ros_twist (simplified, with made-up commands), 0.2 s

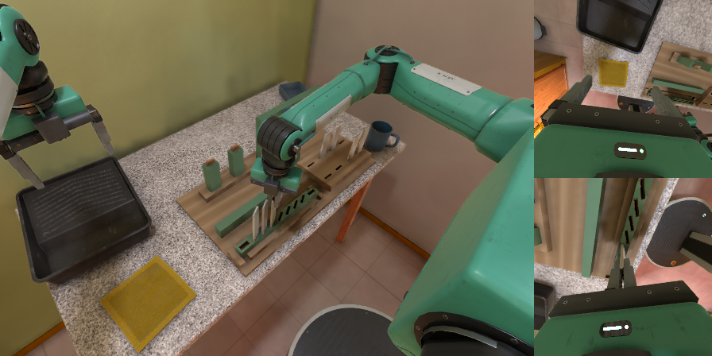R 476 5 142, 0 0 -100, -91 -42 0, 4. L 679 319 352, 0 0 -100, 0 -100 0, 110. Camera 201 340 701, 45 -50 -74, -72 -70 3

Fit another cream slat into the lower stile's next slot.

right_twist: {linear: {x: 0.003, y: -0.003, z: 0.038}, angular: {x: 0.00, y: 0.00, z: 0.00}}
right_gripper: {position: 0.016}
left_twist: {linear: {x: 0.002, y: 0.003, z: -0.002}, angular: {x: 0.00, y: 0.00, z: 0.00}}
left_gripper: {position: 0.110}
